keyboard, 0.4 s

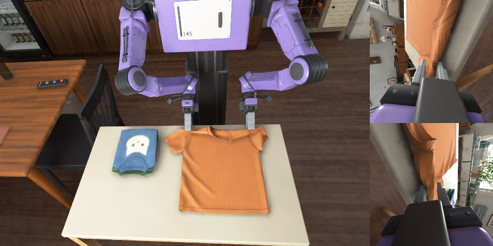R -63 862 698, -5 53 -85, -4 -85 -53, 30. L 212 862 683, -5 53 -85, 3 85 53, 30. Base. Camera 894, -7 76 64, 100 9 0

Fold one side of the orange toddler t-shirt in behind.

R> d1 r3 w13 i1 L> d1 r3 w12
